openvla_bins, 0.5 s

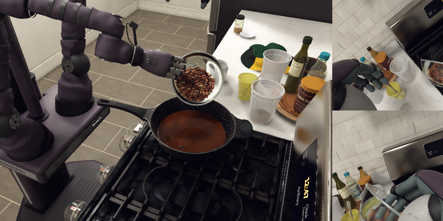R 45 -164 972, 61 1 79, 75 33 -58, 0, tips 17 36 139, 23 53 142, 5 46 140, -12 46 134, -27 59 120. L 67 -386 1001, 0 76 65, -91 -27 31, 114, tips 15 24 137, 21 -109 141, 4 -109 140, -13 -110 136, -28 -111 118. Camera 760, 0 -76 -65

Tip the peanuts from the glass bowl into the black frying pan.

129 128 128 128 128 128 0 127 128 128 128 128 127 128 128 128 129 127 128 128 126 128 128 128 128 128 128 128 255 128 128 128 128 128 128 128 128 128 128 128 128 128 128 128
